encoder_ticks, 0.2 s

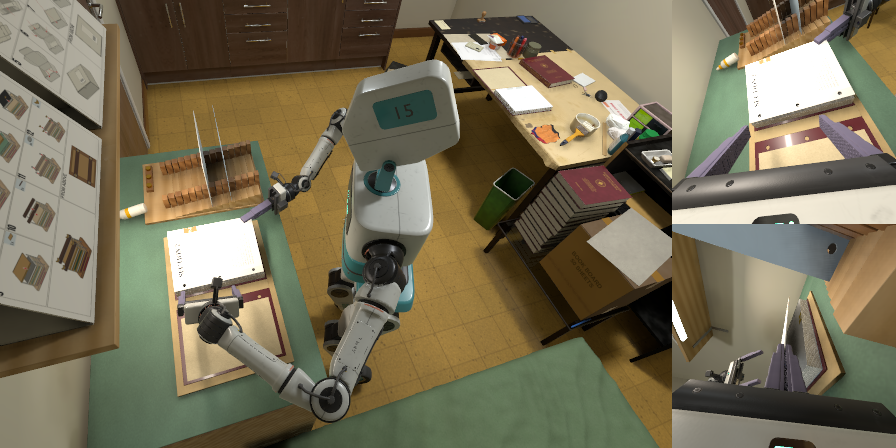R joints 44 60 -88 116 -87 -26 44, 482 -75 76, 69 73 -5, 5 -12 -99, 2. L joints 59 69 -57 101 -73 59 -53, 520 236 124, 32 -62 -71, -94 -31 -15, 128. Torso joints 375. Base. Camera 243 693 1151, -6 -59 -80, -99 -5 12
2549,2731,1045,3368,1064,1757,2553,2,2723,2828,1395,3198,1218,2724,1450,128,375,0,0,2048

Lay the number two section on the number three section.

2540,2722,1043,3358,1050,1743,2558,0,2723,2828,1395,3198,1218,2725,1450,128,375,0,0,2048
